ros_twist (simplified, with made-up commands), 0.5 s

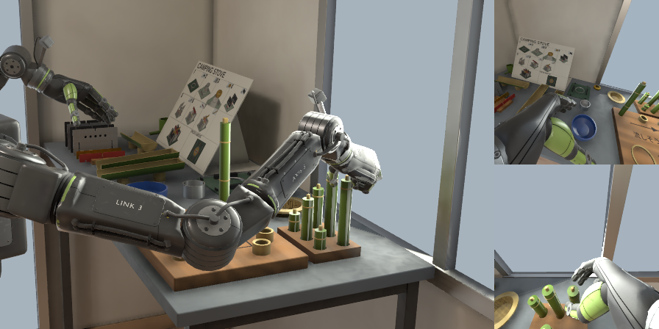R 691 -337 160, 33 57 -75, 87 -49 1, 40, tips 15 20 125, 24 74 125, 6 74 125, -10 40 67, -21 39 59. L 449 249 217, 17 -68 -71, -97 -25 1, 96, tips 15 12 123, 21 -106 124, 4 -106 125, -13 -107 122, -28 -104 102. Base. Camera -388 -1268 582, 63 73 -27, 76 -65 2

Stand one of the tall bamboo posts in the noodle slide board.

right_twist: {linear: {x: 0.000, y: 0.001, z: -0.024}, angular: {x: 0.00, y: 0.00, z: 0.00}}
right_gripper: {position: 0.037}
right_thumb: {thumb_x: 0.001, thumb_y: 0.010, thumb_z: -0.001}
right_index: {index_x: -0.002, index_y: -0.004, index_z: 0.001}
right_middle: {middle_x: -0.002, middle_y: -0.004, middle_z: 0.001}
right_ring: {ring_x: 0.000, ring_y: 0.000, ring_z: 0.000}
right_little: {little_x: 0.000, little_y: 0.000, little_z: 0.000}
left_twist: {linear: {x: 0.000, y: 0.000, z: 0.000}, angular: {x: 0.00, y: 0.00, z: 0.00}}
left_gripper: {position: 0.096}
left_thumb: {thumb_x: 0.000, thumb_y: 0.000, thumb_z: 0.000}
left_index: {index_x: 0.000, index_y: 0.000, index_z: 0.000}
left_middle: {middle_x: 0.000, middle_y: 0.000, middle_z: 0.000}
left_ring: {ring_x: 0.000, ring_y: 0.000, ring_z: 0.000}
left_little: {little_x: 0.000, little_y: 0.000, little_z: 0.000}
cmd_vel: {linear: {x: 0.000, y: 0.000}, angular: {z: 0.000}}
